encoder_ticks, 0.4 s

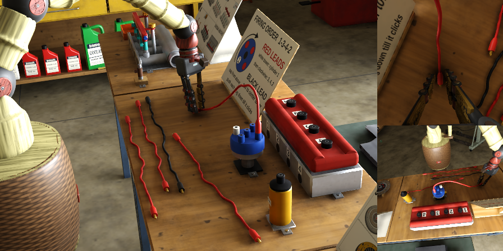R joints -33 40 38 52 -11 52 -76, 654 350 38, 5 -14 -99, -90 -43 1, 27. Torso joints 261. Camera 213 -1482 951, 19 86 -47, 97 -25 -6
1678,2504,2476,2643,1925,2638,1181,27,261

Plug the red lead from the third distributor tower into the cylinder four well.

1678,2507,2478,2642,1924,2632,1182,27,261
